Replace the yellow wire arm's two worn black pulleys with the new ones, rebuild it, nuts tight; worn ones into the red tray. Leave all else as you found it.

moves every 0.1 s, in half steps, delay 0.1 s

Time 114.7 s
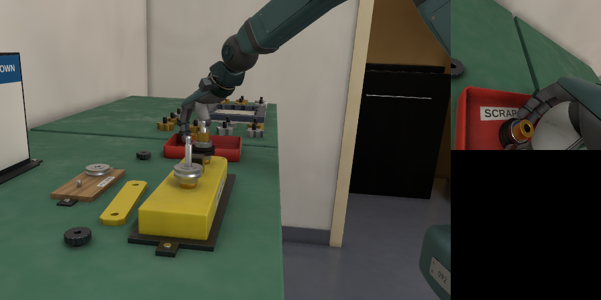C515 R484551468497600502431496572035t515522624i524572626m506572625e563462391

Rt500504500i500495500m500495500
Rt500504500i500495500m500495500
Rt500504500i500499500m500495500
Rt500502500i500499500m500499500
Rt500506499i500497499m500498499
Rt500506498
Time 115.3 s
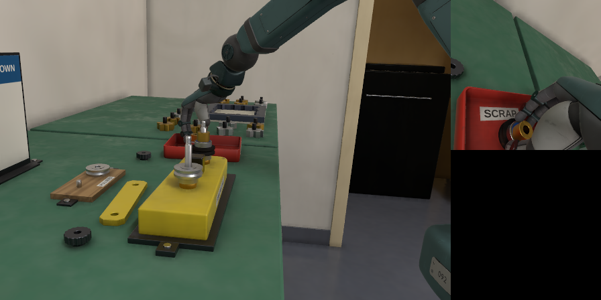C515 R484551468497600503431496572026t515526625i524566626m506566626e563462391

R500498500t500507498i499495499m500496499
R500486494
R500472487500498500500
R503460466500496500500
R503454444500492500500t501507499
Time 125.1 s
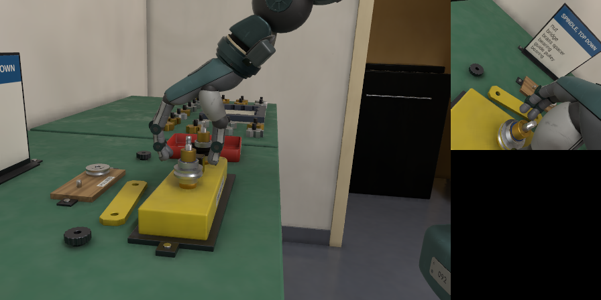C515 R489535381500600500403500526056t515514624i524584625m507584625e595446356

R499488502
R500470500
R500456500
R500452500
R501460511500502500500
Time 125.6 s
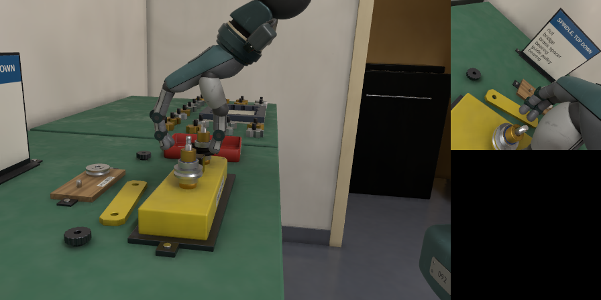C515 R489529380500600500403500526055t515512624i524582625m507582625e598446356

R504472530500508500500
R507482553500514500500
R509490579500520500500
R510496593500522500500
R513502595501522498500
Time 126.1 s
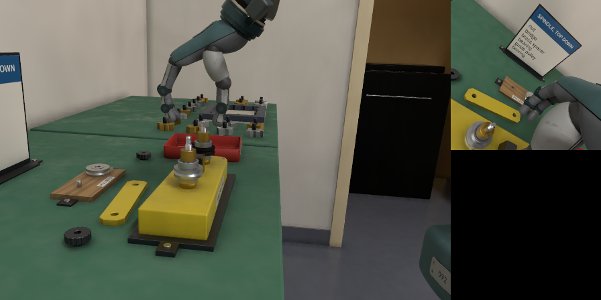C515 R490522391500600500406500535055t515512624i524582625m507582625e598446355

R514508585501518498500
R511512567500514500500
R508520543502510501500
R505532522
R503546508
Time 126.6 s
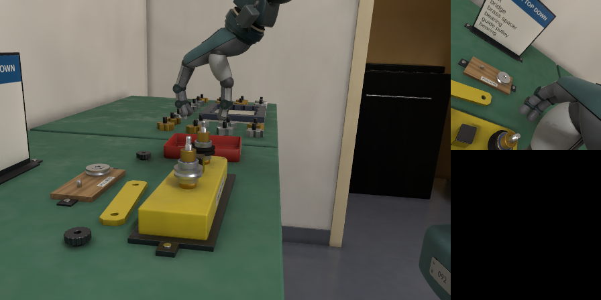C515 R492524408500600500412500548055t515512624i524582625m507582625e593446358

R500554503
R500554500
R500550500
R500534500
R500516500
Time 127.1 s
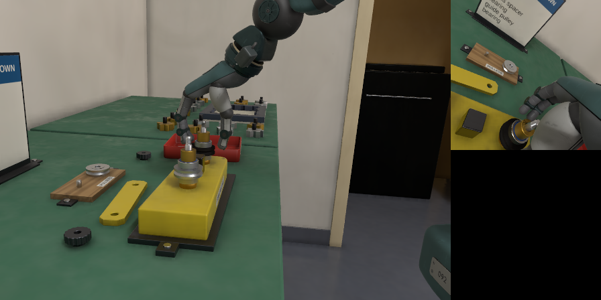C515 R492538410500600500413500549055t515512624i524582625m507582625e589446361

hold
hold
hold
Rt500505500i500495500m500495500
hold
Ri500495500m500495500
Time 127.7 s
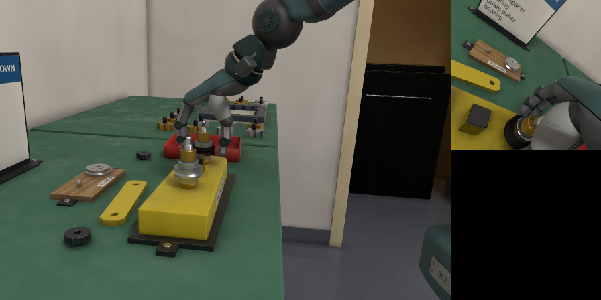C515 R492540410500600500413500549051t515514624i524579625m507579625e588446361

Rt500504500i500495500m500495500
Rt500504500i500495500m500495500
Rt500504500i500495500m500495500
Rt500504500i500500499m500501500
Rt500504500i500501500
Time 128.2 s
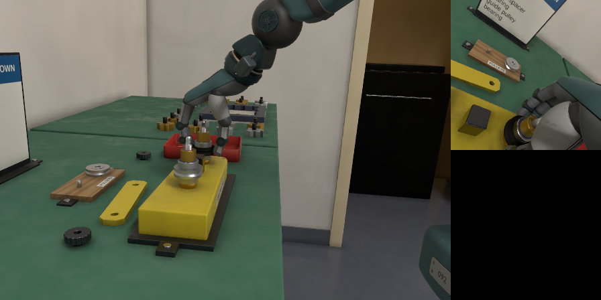C515 R492540410499600500413499549039t515520624i524574626m507574625e588446361

Rt500504500
Rt500504500
Rt500506499i499496499m500496499
Rt502522494i498487498m499488497
Rt504537485i498480495m499481493
Rt505541481i498478493m499479492
R502492501t505542481i498477493m499479492
R499480502
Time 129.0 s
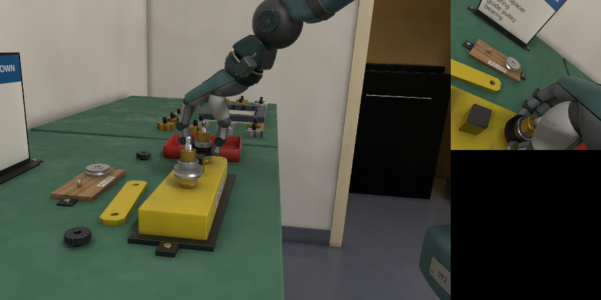C515 R492540410500600500413500549033t515525624i524573625m506573625e588446361

R499468502
R499460502500500500500m501479492
R500458503
R502452501
R500452500
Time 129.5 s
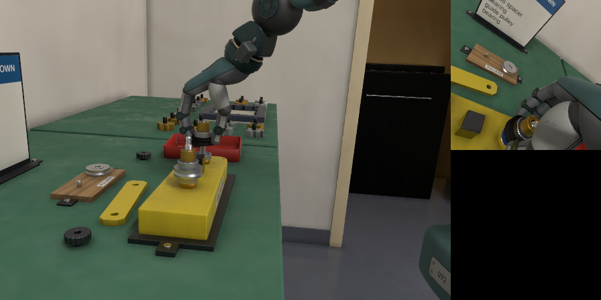C515 R492534410500600500413500549032t515525624i526572625m506573625e590446360

R500456500
R499464502
R500468503
R504480511500502500500
R503490527500506500500
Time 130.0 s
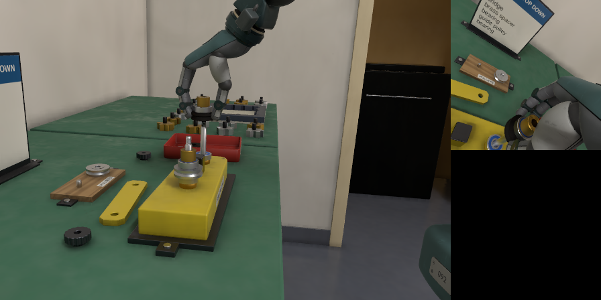C515 R492524410500600500413500549032t515525624i526572625m506573625e593446358

R505504549500512500500
R510514572500516500500
R514522585500518500500
R513530595500518500500
R513536601500518500500
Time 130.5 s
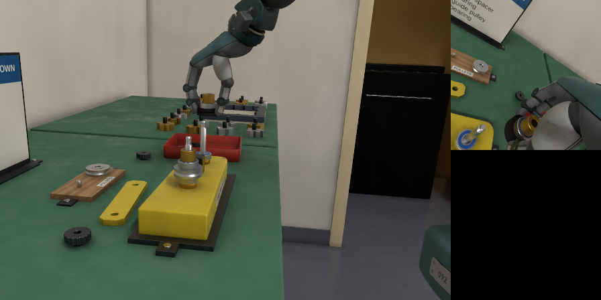C515 R494525424500600500419500558032t515525624i526572625m506573625e589446362

R516540601500518500500
R516540601502518501500
R516542598502516501500
R514542594503514500500
R515542587501512498500
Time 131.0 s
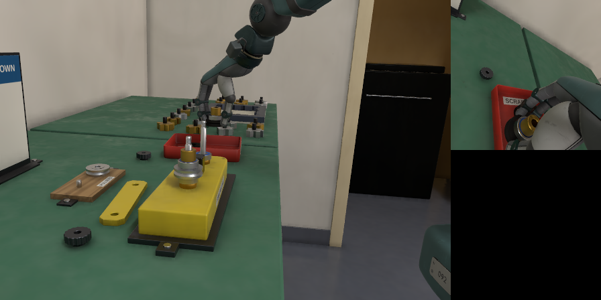C515 R497536450500600500429500571032t515525624i526572625m506573625e578450375

R513536574502512501500
R508528555502508501500
R508516533502504501500t506541481i495478493
R505506515
hold
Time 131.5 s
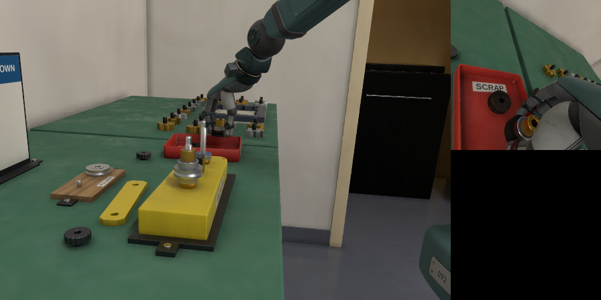C515 R499545467500600500436500577032t515525624i526572625m506573625e572455385

R502498501500500500500
hold
hold
R500512500t505537484i497480494m500481493
R498524499t504534487i497482495m500483494
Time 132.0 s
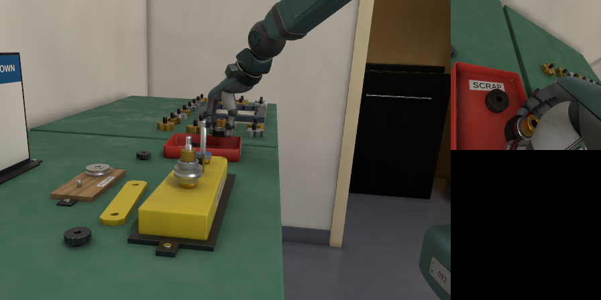C515 R500545467500600500436500577033t516525624i525572625m506573625e572455386

R498532499t503531489i497483496m500484495
R500530500t503529489i497484496m500485495
R501528498t502528490m500486495
R501522498i497485496
R500512500t502526491
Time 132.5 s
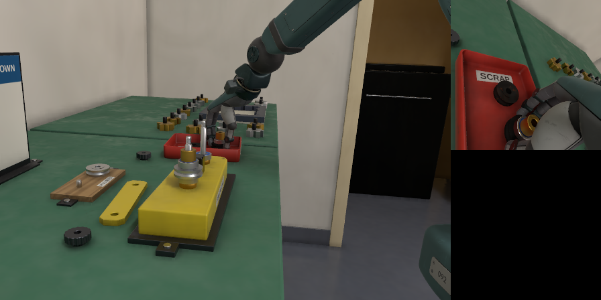C515 R500553467500600500436500577033t516525624i525572625m505573625e570457388

Rm501487496
Rt501525492
Ri497486497
R501500498t501519495i498489498m501490497
Rt500507498i499497499m500497499
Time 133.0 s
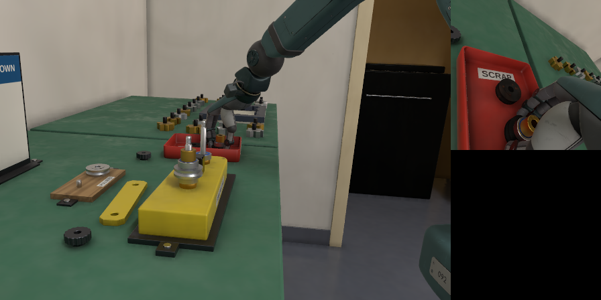C515 R499554467500600500436500577034t516525624i524572625m506573625e570458389

Rt500499500i500501500m500501500
Rt500497500i500503500m500503500
Rt501496500i500505500m500505500
Rt500488500i500511500m500511500
Rt499490500i500509500m500508500
Rt499493500i500503500m501503500
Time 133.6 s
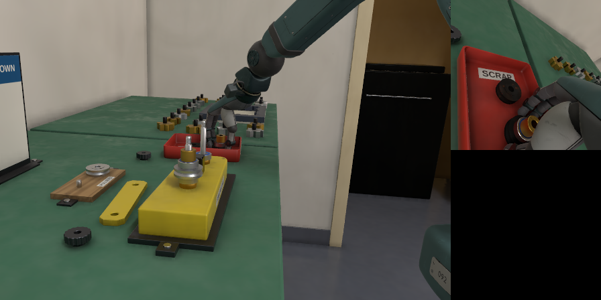C515 R500554467500600500436500577045t516519624i524578625m506579625e570457389

Rm501498500
hold
R500496500
R500480500
R500462500
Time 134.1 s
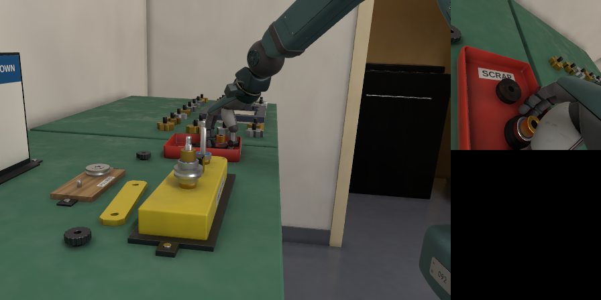C515 R500554467500600500436500577055t515512624i524582625m507581625e570457389

R500452500
R497454497
R483470486500496500500
R468484470500492500500
R450496454500486500500
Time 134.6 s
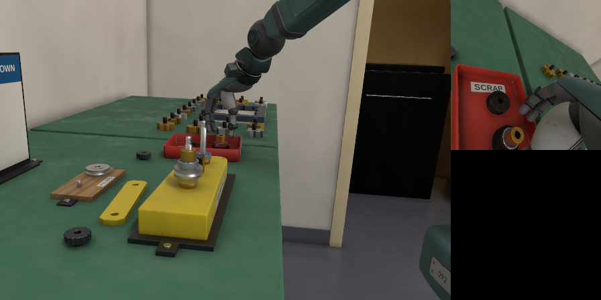C515 R498544466500600500435500576055t515512624i524582625m507581625e572455385

R436502440500482500500
R425506431500480500500
R422508425500480500500
R420508424500480500500
R419508422499480502500
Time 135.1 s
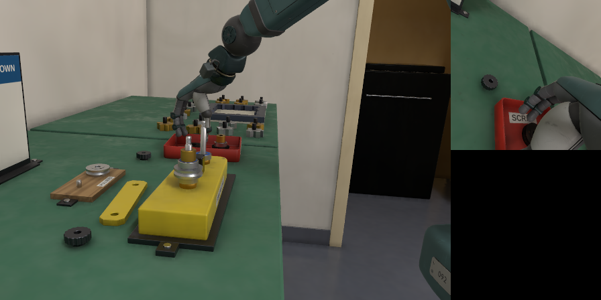C515 R482544451500600501424500565055t515512624i524582625m507581625e567456382

R419508422499480502500
R419508422500480500500
R419508422500482500500
R419508422499482502500
R425506428500484500500
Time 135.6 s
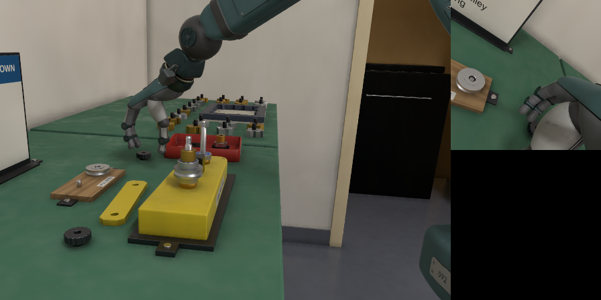C515 R461546431500600500413500550055t515512624i524582625m507581625e558459379

R433502434500484500500
R448500447500488500500
R462500462499492502500
R480500477
hold
